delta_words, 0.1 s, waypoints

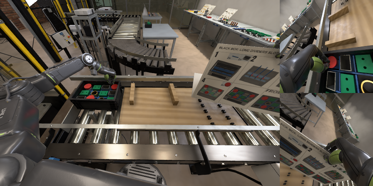R 532 161 355, 3 99 10, 28 -10 96, 0, tips 13 41 123, 23 54 124, 3 53 125, -10 43 56, -22 42 51. L -201 450 519, -1 100 0, -89 -1 -45, 0, tips 13 -37 124, 19 -47 124, 7 -44 68, -10 -41 60, -22 -40 55. Base. Head 10 47. Camera 557, 0 73 68, 100 0 0

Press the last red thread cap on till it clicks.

R left 1 up 1 tipaway 0t499523489i498491496m502486492r500499500l501499501 L right 2 down 18 away 1 ccw 1t502495499i500498500m500500500r500499499l500500500 B500500500 E499500
